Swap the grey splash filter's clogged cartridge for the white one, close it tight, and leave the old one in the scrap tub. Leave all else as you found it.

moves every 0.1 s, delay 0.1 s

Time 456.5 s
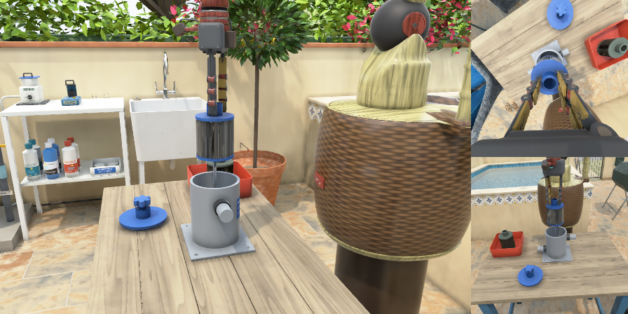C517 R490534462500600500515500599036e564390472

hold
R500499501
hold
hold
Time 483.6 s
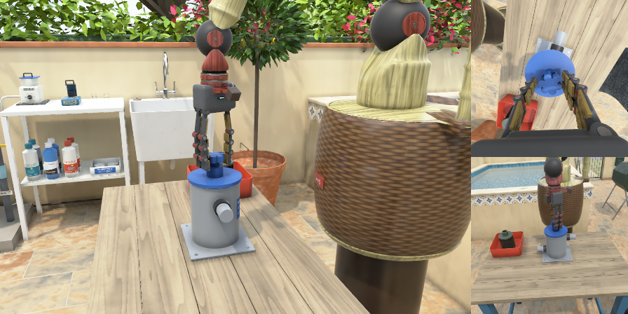C517 R490567462500600500425500433058e542406469

R501499501500447501500
R500499501500447501500
R501499501501446500500
R501498501501446500500
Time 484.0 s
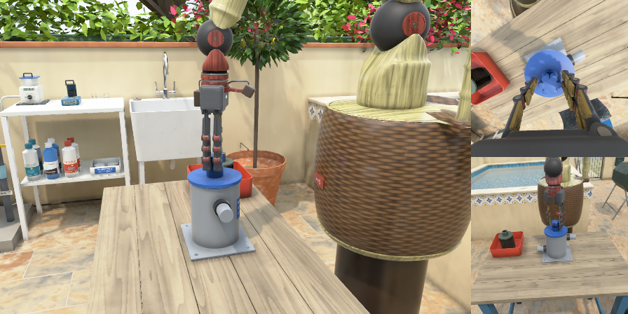C517 R490567462500600500496500400058e542406469

R501498501500446500500
R501498501500446500500
R501499501500446500500
R501499501500446500500
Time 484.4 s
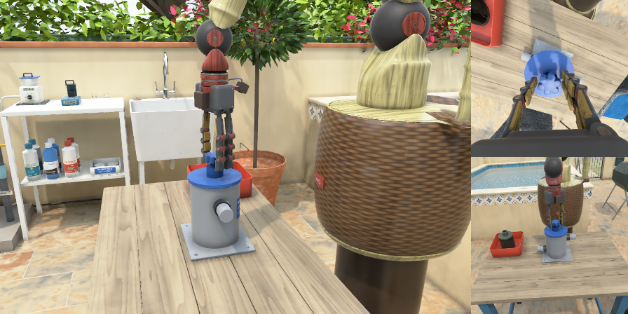C517 R490567462500600500570500428058e542406469

R500499501500447500500
R500498501500447501500
R501498501500446501500
R502498501500446500500
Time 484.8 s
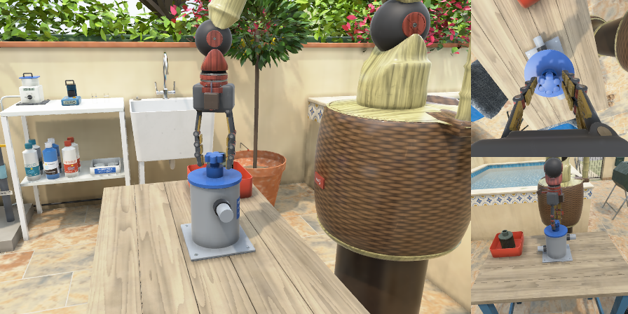C517 R490567462500600500600500500058e542406469

R501499501501446500500
R500499501500450500500
R501499501500469500500
R501498501500489500500
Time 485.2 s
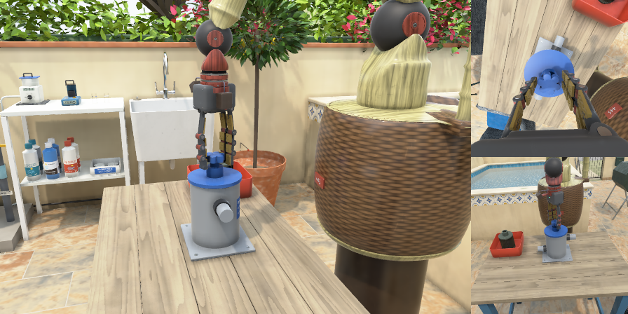C517 R490567462500600500570500571058e542407469

hold
R501498501500500501476
hold
hold
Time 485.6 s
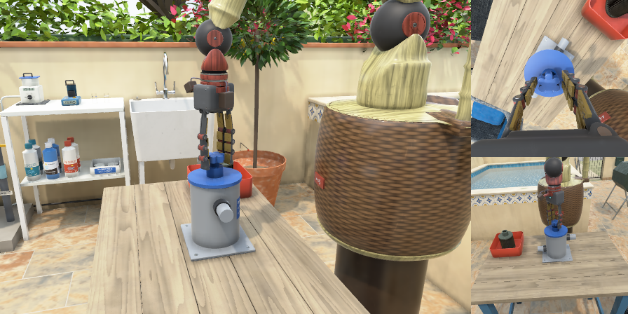C517 R490567462500600500563500578058e542406469

hold
R501499501
hold
hold
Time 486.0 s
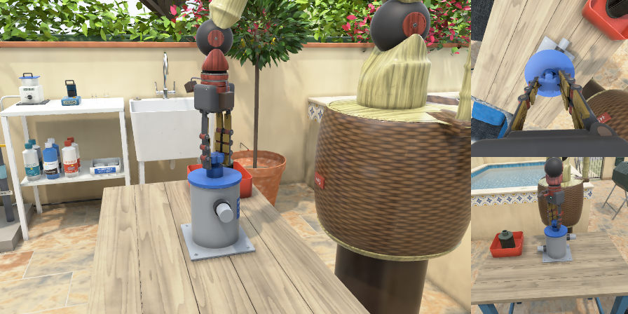C517 R490567462499600500563500578044e542406469

hold
R502499502500504499500
R502499502500523499500
R502499502499543500500
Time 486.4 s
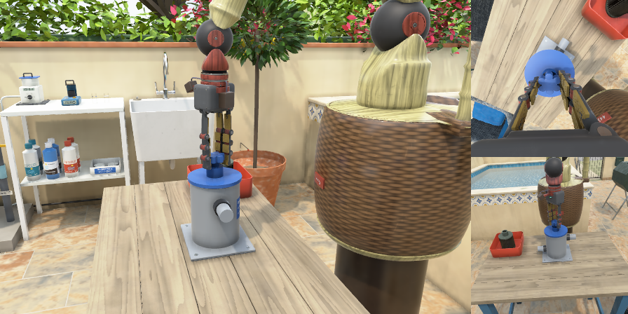C517 R490567462499600500564500576044e542406469

R502499502499552500500
R502499502499554500500
R502499502499554500500
R502499502499554500500
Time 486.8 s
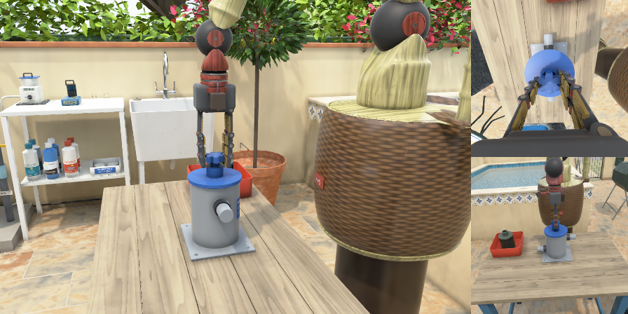C517 R490567462500600501599500517044e542406469

R502499502499554500500
R502499502499554500500
R502499502499554501500
R502499502499555501500
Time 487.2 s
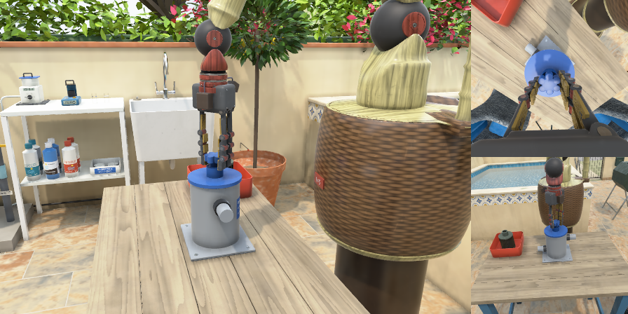C517 R490567462500600501580500441044e542406469

R502499502499555501500
R502499502499554501500
R502499502499554501500
R502499502499554500500
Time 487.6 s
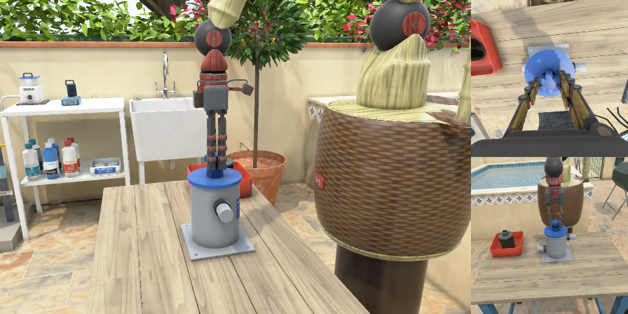C517 R490567462500600500513500401044e542406469

R502499501499554500500
R502499501499554500500
R502499501499555501500
R502499501499555501500
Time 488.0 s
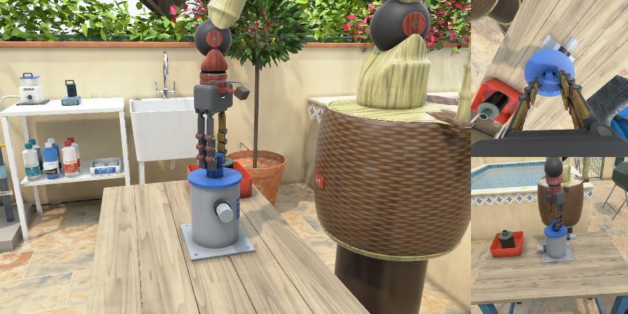C517 R490567462500600500437501422044e542406469

R502499501499554501500
R502499501499554501500
R502499501499554501500
R502499501499554501500
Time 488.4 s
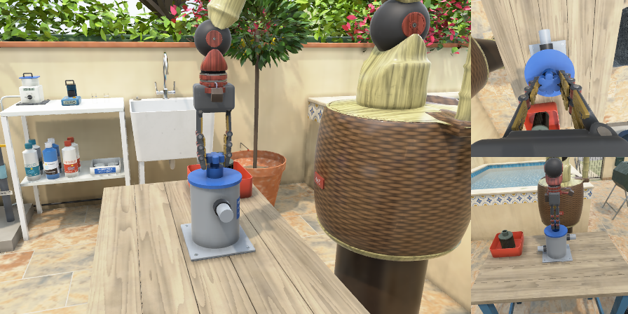C517 R490567462501600500400501491044e542406469

R502499501500554501500
R502499501500555501500
R502499501500555501500
R502499501500550501514
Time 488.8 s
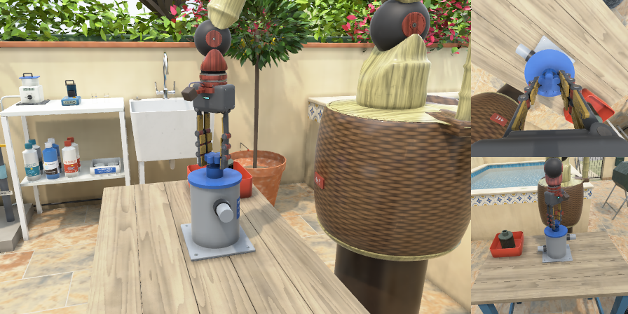C517 R490567462501600500425501566044e541407469

R502499501500532501500
hold
R501499501500502501500
hold
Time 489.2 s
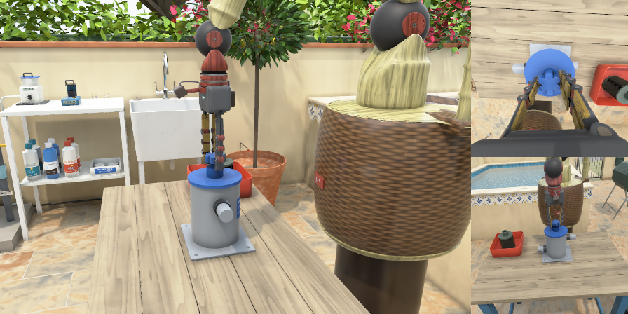C517 R490567462501600500464500593049e542407469

hold
hold
hold
hold
